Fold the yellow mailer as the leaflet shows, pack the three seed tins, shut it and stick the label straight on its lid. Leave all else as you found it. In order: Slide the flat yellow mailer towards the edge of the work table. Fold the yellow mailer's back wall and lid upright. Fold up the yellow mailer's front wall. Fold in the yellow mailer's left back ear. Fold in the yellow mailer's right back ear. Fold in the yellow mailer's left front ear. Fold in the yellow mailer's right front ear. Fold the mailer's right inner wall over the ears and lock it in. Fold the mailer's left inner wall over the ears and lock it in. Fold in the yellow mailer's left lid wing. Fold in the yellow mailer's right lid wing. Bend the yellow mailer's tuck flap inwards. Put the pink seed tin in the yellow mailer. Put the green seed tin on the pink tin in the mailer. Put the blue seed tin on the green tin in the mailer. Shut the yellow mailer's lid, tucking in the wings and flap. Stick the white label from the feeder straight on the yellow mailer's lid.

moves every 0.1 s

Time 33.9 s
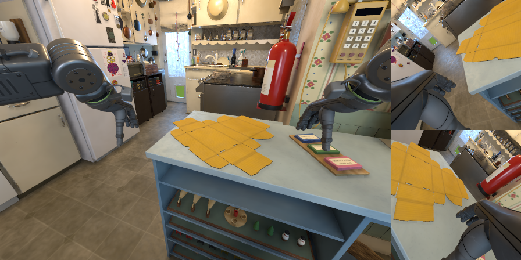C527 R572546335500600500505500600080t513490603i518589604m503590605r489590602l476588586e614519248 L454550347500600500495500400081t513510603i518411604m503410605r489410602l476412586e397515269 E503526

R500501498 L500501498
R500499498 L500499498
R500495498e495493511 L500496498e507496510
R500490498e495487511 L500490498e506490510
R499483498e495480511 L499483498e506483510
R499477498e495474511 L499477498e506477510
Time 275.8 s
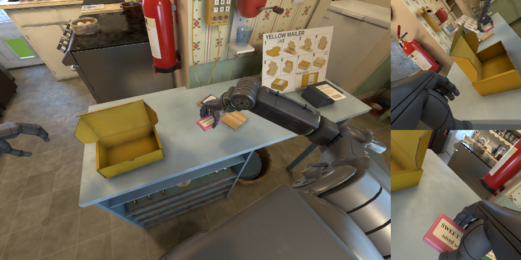C551 R512611351490599492441500581049t513509605i517571605m504571605r490571603l477568592e601584302 L383599317521597514440524424045t513490604i518432605m504432605r490431602l477430591e380574221 E472550

R441495455500507501500e454512537
R439496457500506501500e445512540
R437497460500506501500e440497546
R434498463500506501500e435476553
R434499467500506501500e430456555
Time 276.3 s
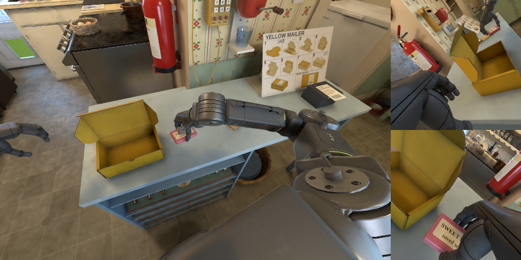C551 R488610336488599493449500586049t513509605i517571605m504571605r490571603l477568592e584584316 L383599317521597514440524424045t513490604i518432605m504432605r490431602l477430591e380574221 E472550

R434499469500506500500e423445552
R435500472500506500500e416443542
R434500474500506500500e411444531
R433502481500507499500e409449519
R431503489501507499500e410454508
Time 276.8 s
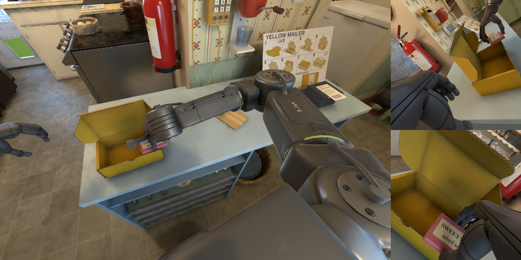C551 R462610327487599493456500590049t513509605i517571605m504571605r490571603l477568592e554564333 L383599317521597514440524424045t513490604i518432605m504432605r490431602l477430591e381574221 E472550

R430505498500507500500e413458498
R433505505501506500500e422464491 Le504502518
R451503506500505501500e445475490
R471501504
R489500501
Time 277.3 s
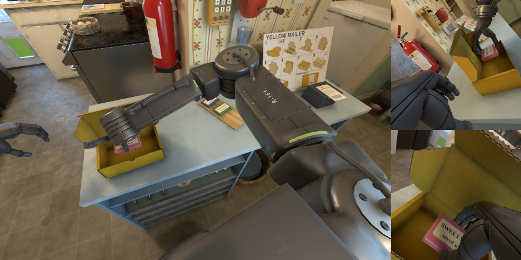C551 R442612329488599495463500593049t513509605i517571605m504571605r490571603l477568592e528550331 L383599317521597514440525424045t513490604i518432605m504432605r490431602l477430591e381574221 E472550

R498500500500500501500
hold
hold
R499519503e490504497
R497537506e488513497
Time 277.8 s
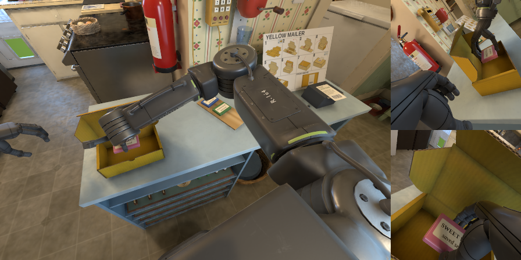C551 R440614329487599495462500593049t513509605i517571605m504571605r490571603l477568592e527549331 L383599317521597514440525424045t513490604i518432605m504432605r490431602l477430591e381573221 E472550

R498552507e486524496 Le504502519
R499556504e486533495
R501547501e491532496
R502533499e492524496
R503520498
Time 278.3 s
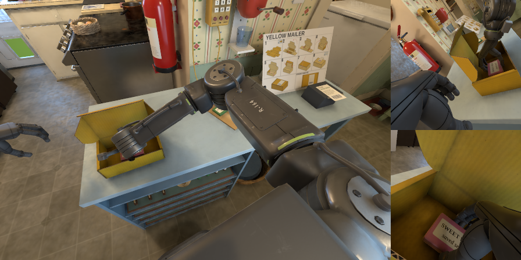C551 R439631331487599495462500593049t513509605i517571605m504571605r490571603l477568592e523557330 L383600317521597514440525424045t513490604i518432605m504432605r490431602l477430591e381574221 E472550

R502510498t501518497i500490499m500494499r499497500l500499500
R502506498t500506500i500497500m500498500r500499500
Rt500499500i500501500m500501500r500501500l500501500
Rt500499500i500501500m500502500r501502500l500502500
Rt500499500i500502500m500502500r500502500l500503500
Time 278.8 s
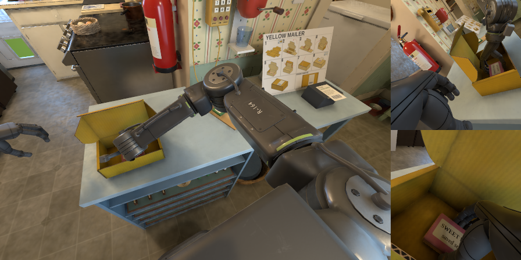C551 R439633331487599495462500593053t513506605i518573605m504573605r490573603l477570592e523559329 L383600317521597514440525424045t513490604i518432605m504432605r490431602l477430591e381574221 E472550

R502500499t500498500i500502500m500503500r500503500l500503500
Rt500493500i500506500m500505500r500506500l500506500
Rm500505500l500507499
Rt500496500i500503500m500502500
Rl500503499
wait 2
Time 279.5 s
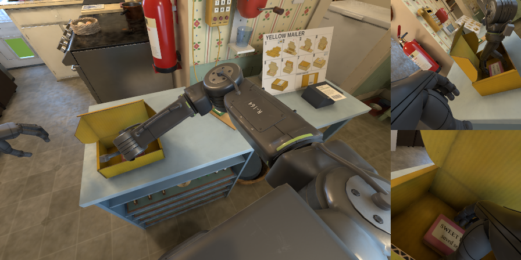C551 R440633331487599495462500593065t513500605i518578605m504578605r490579603l477579590e523559330 L383600317521597514440525424045t513490604i518432605m504432605r490431602l477430591e381574221 E472550

R502499499
R502492499
R502481498500499500500t500502500i500498500m500499500r500499500l500499500
R503463495500498500500t500505500i500497500m500498500
R507448491500496500500t500501500i500499500m500499500e509471503 Le504502518
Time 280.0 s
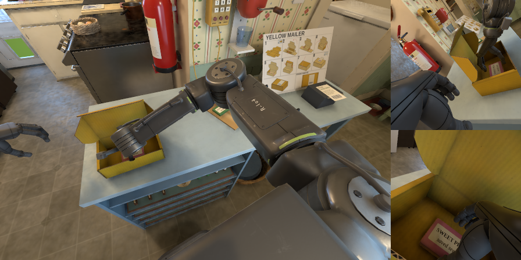C551 R440626331487599495461500592061t513503605i518576605m504577605r490578603l477578590e524556330 L383600317521597514440525424045t513490604i518432605m504432605r490431602l477430591e381574221 E472550

R519443487500495500500e519465505
R534448484500494500500t500499500
R551463485500494500500
R564479488500494499500
R572492497500494499500e567494505
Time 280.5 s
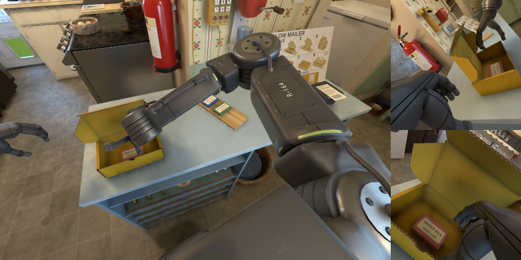C551 R455610326487599495455499589062t513502605i518577605m504577605r490578603l477578590e538544333 L383599317521597514440525424045t513490604i518432605m504432605r490431602l477430591e381573221 E472550

R574498507499494499500e576499501
R574501517499494499500e582500495
R573501523499494499500e582502487
R573502527500495499500e581504480
R571502530500495499500e578506474
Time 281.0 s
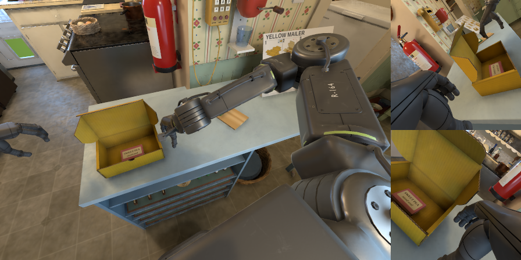C551 R482609333488599493448499585062t513502605i518577605m504577605r490578603l477578590e569543330 L383599317521597514440525424045t513490604i518432605m504432605r490431602l477430591e381573221 E472550

R566501537500495499500e570506471
R560502545500494500500e557506471
R554502552500494500500
R549502556500494500500
R547501559500494500500
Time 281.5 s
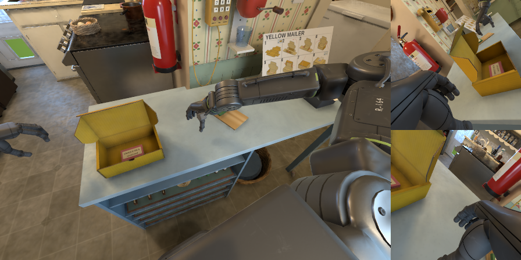C551 R503610352488599492441500581062t513502605i518577605m504577605r490578603l477578590e594546317 L383599317521597514440525424045t513490604i518432605m504432605r490431602l477430591e380574221 E472550

R546501560500495500500e508505494
R546501560501495500500e502505499
R546501560501495500500
R546501560501494499500
R546501560501494499500
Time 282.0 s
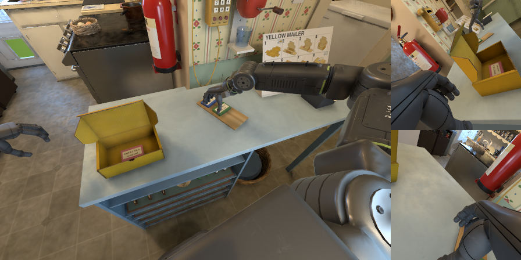C551 R521611375489599490435501576062t513502605i518577605m504577605r490578603l477578590e600549312 L383599317521597514440525424045t513490604i518432605m504432605r490431602l477430591e380574221 E472550

R546500559501494500500
R543500555501494500500
R532500540
R518500522
hold
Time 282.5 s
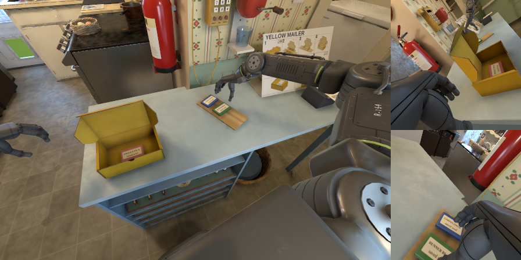C551 R534611392489599490431500572062t513502605i518577605m504577605r490578603l477578590e596550316 L383600317521597514440524424045t513490604i518432605m504432605r490431602l477430591e380574221 E472550

hold
hold
hold
R501514498500501500500
R502528498500503499500
R502541498501504499500
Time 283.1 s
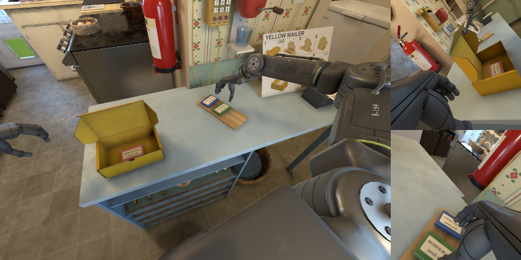C551 R534614393489599490432500573062t513502605i518577605m504577605r490578603l477578590e595551316 L383600317521597514440524424045t513490604i518432605m504432605r490431602l477430591e380574221 E472550

R502545498501504499500e478514516
R502543497e478515515
R502538497e476515517
R501528497
R501519497
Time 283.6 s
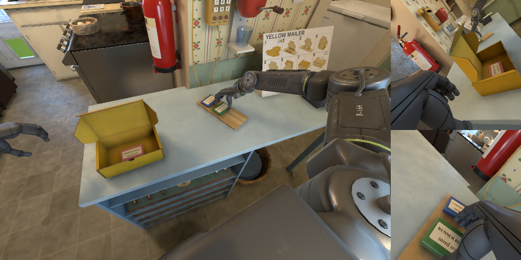C551 R535629393490599491434500575062t513502605i518577605m504577605r490578603l477578590e592555319 L383599317521597514440524424045t513490604i518432605m504432605r490431602l477430591e380573221 E472550

hold
R500504497
hold
Rt500502500i500497500m500497500r500498500l500493502
Rt500507500i500492500m500492500r500493500l500491502
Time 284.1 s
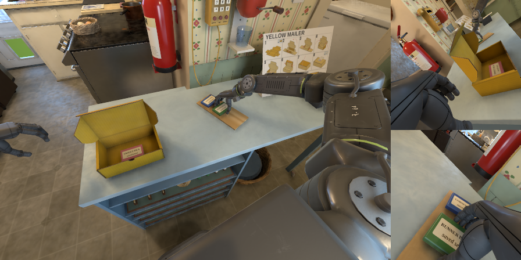C551 R535632393490599491434500575061t513502605i518576605m504576605r490578603l477577591e591556319 L383599317521597514440524424045t513490604i518432605m504432605r490431602l477430591e380573221 E472550

Rt500511500i500488500m500488500r500489500l500492501
Rt500510500i500494500m500493500r500489500l500495500
Rt500505500i500499500m500501500r500496500l500499500
Rt500515499i500496500m500500499r500499499
Rt500524497i500491499m500497499r500498499
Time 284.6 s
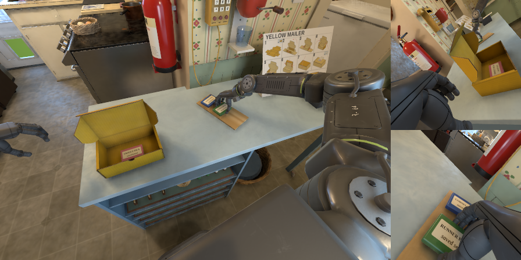C551 R535632393490599491434500575051t513507605i518570605m504571605r489570602l477569592e591556319 L383599317521597514440524424045t513490604i518432605m504432605r490431602l477430591e380574221 E472550

Ri500490499m500495499
Rt500523496i500487498m500492499r500497500
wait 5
R500491497
R500481497
R500463497500502500500
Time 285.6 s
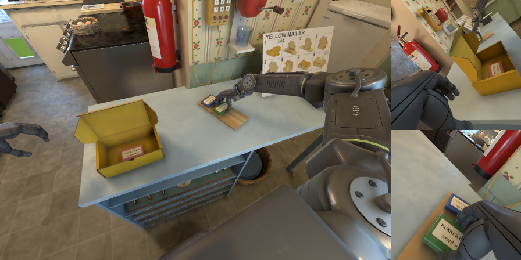C551 R535630393490599491434500575049t513508605i518570605m503570605r489570602l477569592e592555319 L383599317521597514440524424045t513490604i518432605m504432605r490431602l477430591e380573221 E472550

R498449494500503500500
R489449481500505500500
R478459465500505500500
R468474450500505500500
R462485442500505500500
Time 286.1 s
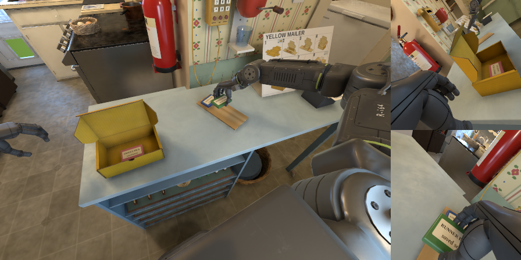C551 R530614386489599492438500579049t513508604i518570605m503570605r489570602l477569592e598550314 L383599317521597514440524424045t513490604i518432605m504432605r490431602l477430591e380574221 E472550

R459492438500505500500
R459495436500505500500t499523496r501497500
R458496435499505500500
R458496435499505501500
R458496435499505501500
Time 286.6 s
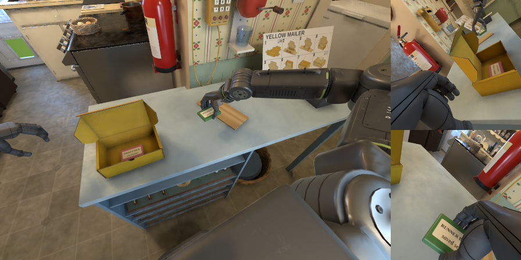C551 R514612363489599493444500583049t512508604i518570605m503570605r490571602l477569592e600549312 L383599317521597514440524424045t513490604i518432605m504432605r490431602l477430591e380574221 E472550

R458496436500505501500
R455496439500505501500e461493530
R451497443500505500500e449492536
R445498451499505500500e434492540
R440499457499505500500e422493540
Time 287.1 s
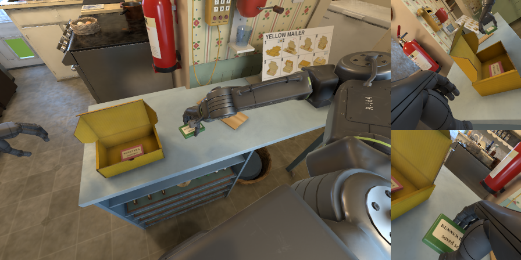C551 R496610341489599494450500586049t512508604i518570605m503570605r490571602l477569592e588547321 L383599317521597514440524424045t513490604i518432605m504432605r490431602l477430591e380573221 E472550

R435500463499505501500e414489537
R433501466500505501500e407491530
R432501469500505501500e407495522
R431501471500505501500e407499513
R430502478500505500500e410499505
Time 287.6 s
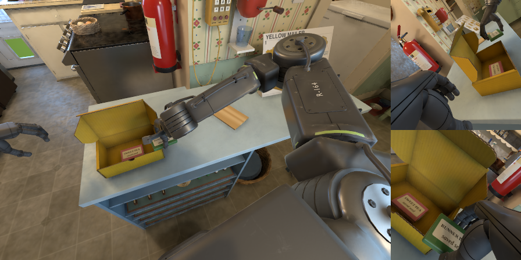C551 R470610330488599494456500590049t512508604i518570605m503570605r490571602l477569592e556544333 L383599317521597514440524424045t513490604i518432605m504432605r490431602l477430591e381573221 E472550

R429504486500505500500e412496497
R428506496500505501500e417494490
R432506504500504501500t501523496e426499486
R450504506500503501500
hold
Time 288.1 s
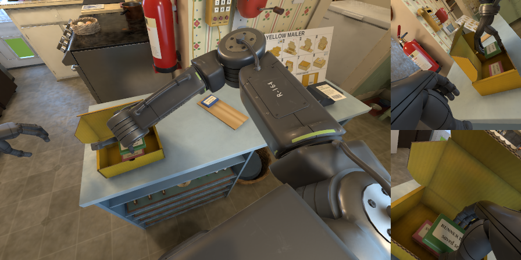C551 R444613328489599495462501592049t512508604i518570605m503570605r490571602l477569592e527541330 L383599317521597514440525424045t513490604i518432605m504432605r490431602l477430591e381574221 E472550

R489500502
hold
hold
hold
R500519503
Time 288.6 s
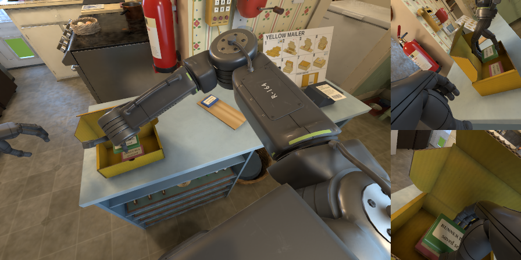C551 R441612329488599495462500593049t512508604i518570605m503570605r490571602l477569592e524541329 L383599317521597514440525424045t513490604i518432605m504432605r490431602l477430591e381574221 E472550

R498536507
R499547507
R500546505e488533498
R502536501
R502525499501500501500
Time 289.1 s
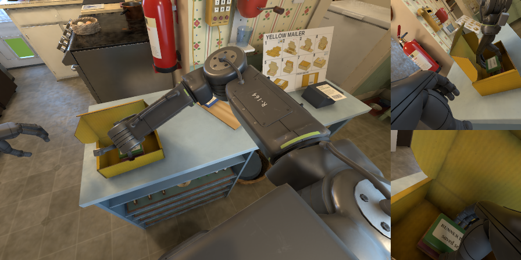C551 R440626331488599494462501593049t512508604i518570605m503570605r490571602l477569592e522550329 L383599317521597514440525424045t513490604i518432605m504432605r490431602l477430591e381574221 E472550

R502515499t502523497i499487499r500497500
R502509499t501518498i499491499m500495499r500498500
R502505499500500500500t500506500i500497500m500498500r500499500
Rt499500500i501500500m500501500r500501500l500501500
Rt499499500i501501500r500502500
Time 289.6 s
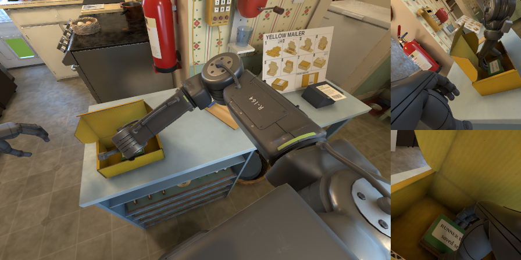C551 R440630331487599495462500593051t513506604i518570605m503571605r490571602l477569592e522553329 L383599317521597514440525424045t513490604i518432605m504432605r490431602l477430591e381574221 E472550

Rt500499500i500502500m500502500r500503500l500503500
Rt500498500i500503500m500503500r500503500l500501500
Rt500494500i500505500m500506500r500506500l500506499
Rt500494500i500506500m500506500l500507498
Rt500497500
Rm500501500l500503499
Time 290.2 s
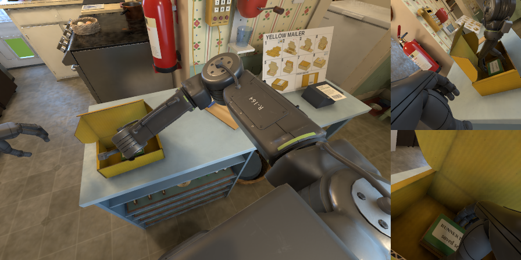C551 R440630331487599495462500593065t513500604i518578605m503578605r490578603l477578590e522553329 L383599317521597514440525424045t513490604i518432605m504432605r490431602l477430591e381574221 E472550

Rl500502500
hold
R502499498
R502492498
R502481498t500502500i500498500r500499500l500499500
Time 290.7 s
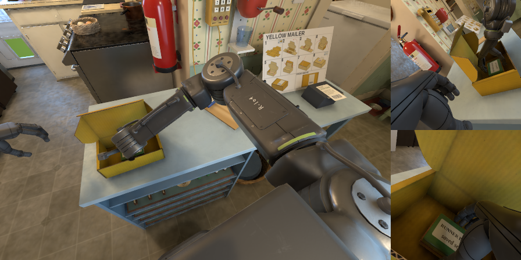C551 R440630331487599495462500593065t513500604i518578605m503578605r490578603l477579590e522553329 L383599317521597514440525424045t513490604i518432605m504432605r490431602l477430591e381574221 E472550

R505463494500498500500m500499500
R511449489500496500500l500501500e512469502
R527449485500495500500
R545459482500494500500
R561474486500494499500
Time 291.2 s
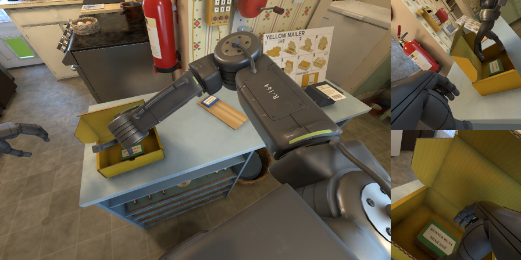C551 R446614328487599495458499591062t513502604i518577605m503577605r490577603l477578591e529542331 L383599317521597514440525424045t513490604i518432605m504432605r490431602l477430591e381574221 E472550

R571487492500494499500
R575495504499494499500e574496504
R576499513499494499500e581499499
R575500521499494499500e585501492
R574501526500494499500e586504485
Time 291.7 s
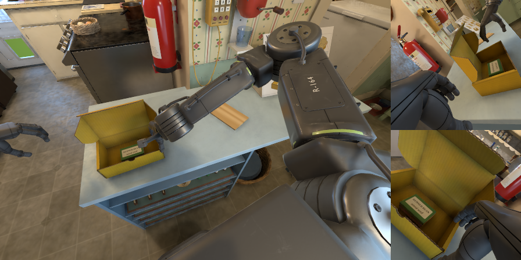C551 R472610329488599494451499587062t513502604i518576605m503577605r490577603l477578591e558539332 L383599317521597514440525424045t513490604i518432605m504432605r490431602l477430591e381574221 E472550

R571501532500495499500
R565502539500495499500e573515475
R555502549500495499500
R544502559500494500500e537514482
R536501566500494500500e519512490
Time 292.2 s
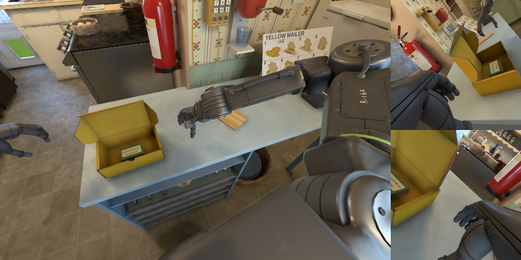C551 R495611345489599493445500583062t513502604i518576605m503577605r490577603l477578591e587544321 L383600317521597514440525424045t513490604i518432605m504432605r490431602l477430591e380574221 E472550

R532501570500494500500e506507497
R530500571500494500500e494502504
R530501571501494500500
R529500571501495500500
R529500571502495500500
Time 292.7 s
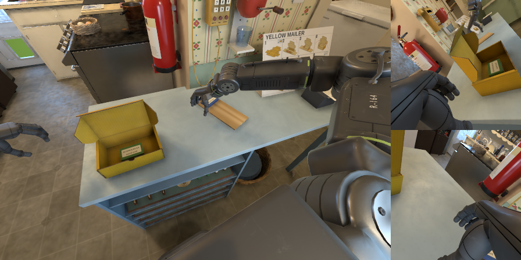C551 R507611373489599490438501578062t513502604i518576605m503577605r490577603l477578591e591545319 L383599317521597514440524424045t513490604i518432605m504432605r490431602l477430591e380574221 E472550

R528499570501495500500
R528500570501494500500
R528500569501494500500
R526500565501494500500
R518500546
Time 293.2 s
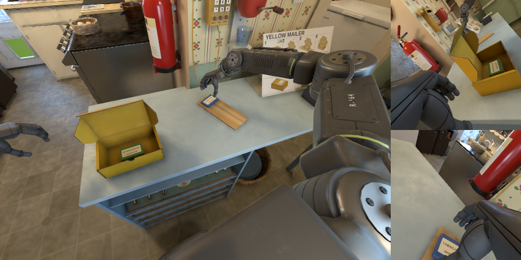C551 R518611401490599490433501574062t513502604i518576605m503577605r490577603l477578591e582549325 L383599317521597514440524424045t513490604i518432605m504432605r490431602l477430591e380574221 E472550

hold
hold
hold
R500500496
hold
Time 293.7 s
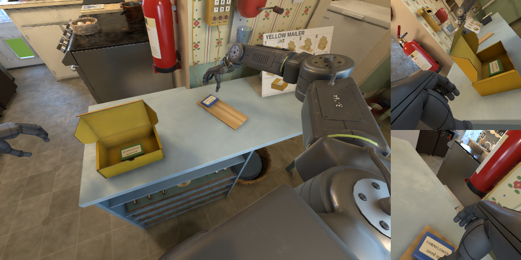C551 R521611408490599490431500572062t513502604i518576605m503577605r490577603l477578591e577552327 L383599317521597514440524424045t513490604i518432605m504432605r490431602l477430591e380574221 E472550

R500503497
R500514497501498500500
R501528497501496500500
R501540497501495500500
R501545497501495500500
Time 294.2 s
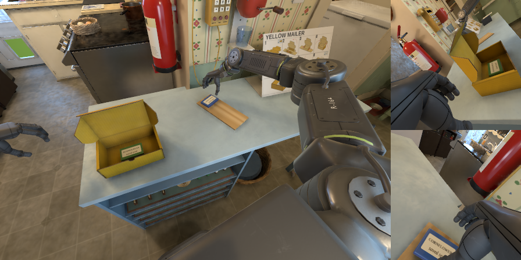C551 R521617408490599490429500570062t513502604i518576605m503577605r490577603l477578591e575556328 L383599317521597514440524424045t513490604i518432605m504432605r490431602l477430591e380574221 E472550

R501544496
R500538495e464528509
R501528495
R500517495
R501509495
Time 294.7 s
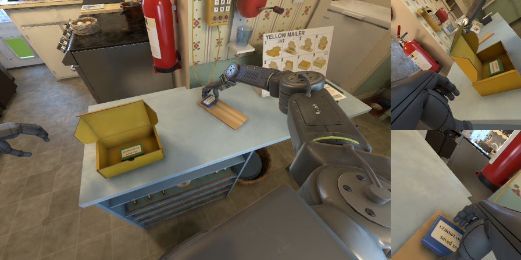C551 R521631408490599490427500568062t513502604i518576605m503577605r490577603l477578591e571563329 L383599317521597514440524424045t513490604i518432605m504432605r490431602l477430591e380574221 E472550

R501503495500500499500
hold
Rt500503500i500496500m500497500r500498500l500497501
Rt500509500i500490500m500491500r500493500l500492501
Rt500512500i500488500m500488500r500489500l500489501
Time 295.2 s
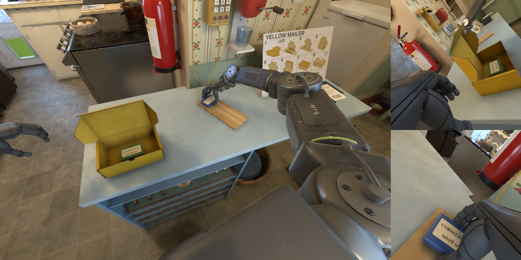C551 R521632408491599490427500568055t513505604i518572605m503575605r490575603l478573592e570564329 L383599317521597514440524424045t513490604i518432605m504432605r490431602l477430591e381574221 E472550

Rt500505500i500494500m500489500r500490500l499497500
Rt500506500i500498500m500502500r500499500
Rt500517499i499495500m500503500r500500499l500503499
Rt501526497i499490499m500501500r500499499
Ri500488499m500497500
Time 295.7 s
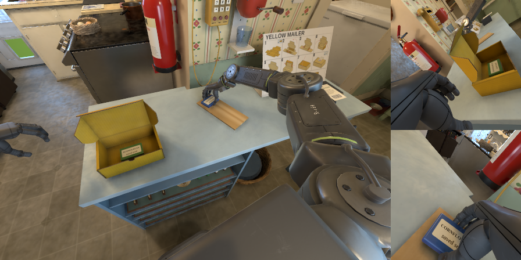C551 R521632408491599490427500568050t513508605i517571605m503572605r490571602l477571592e570564329 L383599317521597514440524424045t513490604i518432605m504432605r490431602l477430591e380574221 E472550

R500499496t501524496i500485498m500494499l500499500
Rt500523496
Rm500494500
Rm500495500
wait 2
R501492495
